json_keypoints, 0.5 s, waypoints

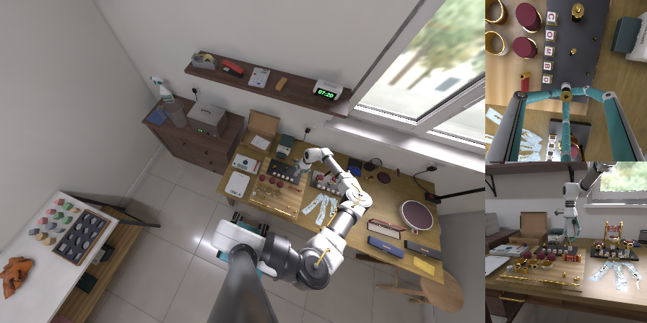R 614 -197 93, 0 0 -100, 93 -37 0, 19, tips 0 -15 199, 14 8 199, -14 8 199. Base. Camera 34 15 1257, 39 17 -91, 38 -92 -1
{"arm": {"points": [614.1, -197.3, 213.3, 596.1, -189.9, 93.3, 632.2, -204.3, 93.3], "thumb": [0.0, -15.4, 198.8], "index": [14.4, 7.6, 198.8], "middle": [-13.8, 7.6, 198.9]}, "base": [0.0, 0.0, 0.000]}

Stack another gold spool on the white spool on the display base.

{"arm": {"points": [613.6, -197.2, 199.1, 602.6, -192.5, 79.1, 625.0, -201.4, 79.1], "thumb": [0.0, 6.0, 191.4], "index": [-10.0, -10.3, 186.9], "middle": [10.4, -10.9, 186.9]}}
